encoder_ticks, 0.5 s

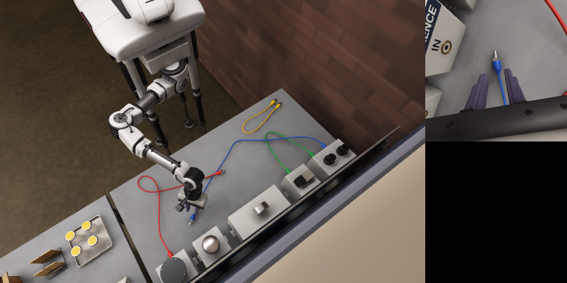R joints 70 105 -96 98 84 -79 83, 773 -254 86, 20 -28 -94, -81 -59 0, 29. Torso joints 621. Base. Camera 1042 -269 1177, -40 22 -89, 55 83 -5
2848,3238,952,3161,2999,1150,2992,29,621,0,0,2048

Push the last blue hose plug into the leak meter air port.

2836,3217,932,3160,2976,1152,3035,29,621,0,0,2048
